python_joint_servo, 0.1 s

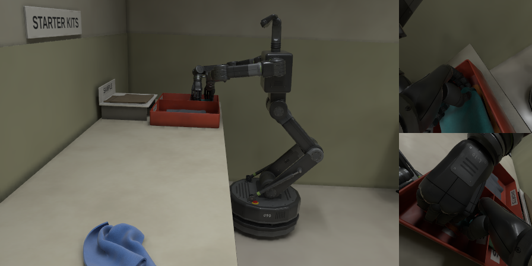R joints 73 43 -76 78 105 -72 -65, 508 -195 57, 1 -7 -100, -6 100 -7, 10, tips 15 32 124, 22 56 126, 4 58 126, -13 58 122, -29 60 110. L joints 85 -1 -100 77 91 -42 -11, 416 -199 58, 0 0 -100, -6 100 0, 8, tips 14 -34 124, 22 -57 126, 4 -57 126, -13 -58 122, -29 -60 110. Torso joints 283. Base. Camera 353 2419 602, 5 -96 -29, -100 -6 4
right.servo_j([1.267, 0.753, -1.319, 1.363, 1.835, -1.250, -1.142])
right.gripper.move(0.010)
right.move_thumb(0.015, 0.032, 0.124)
right.move_index(0.022, 0.056, 0.126)
right.move_middle(0.004, 0.058, 0.126)
right.move_ring(-0.013, 0.058, 0.122)
right.move_little(-0.029, 0.060, 0.110)
left.servo_j([1.484, -0.025, -1.745, 1.336, 1.592, -0.734, -0.193])
left.gripper.move(0.008)
left.move_thumb(0.014, -0.034, 0.124)
left.move_index(0.022, -0.057, 0.126)
left.move_middle(0.004, -0.057, 0.126)
left.move_ring(-0.013, -0.058, 0.122)
left.move_little(-0.029, -0.060, 0.110)
torso.move(0.283)
base.move(0.000, 0.000, 0.000)

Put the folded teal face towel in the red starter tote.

right.servo_j([1.268, 0.751, -1.318, 1.363, 1.834, -1.250, -1.140])
right.gripper.move(0.025)
right.move_thumb(0.015, 0.028, 0.124)
right.move_index(0.020, 0.069, 0.125)
right.move_middle(0.004, 0.067, 0.125)
right.move_ring(-0.013, 0.064, 0.122)
right.move_little(-0.028, 0.067, 0.109)
left.servo_j([1.485, -0.024, -1.742, 1.336, 1.594, -0.736, -0.194])
left.gripper.move(0.026)
left.move_thumb(0.015, -0.027, 0.124)
left.move_index(0.020, -0.069, 0.125)
left.move_middle(0.004, -0.068, 0.125)
left.move_ring(-0.012, -0.064, 0.121)
left.move_little(-0.028, -0.066, 0.110)
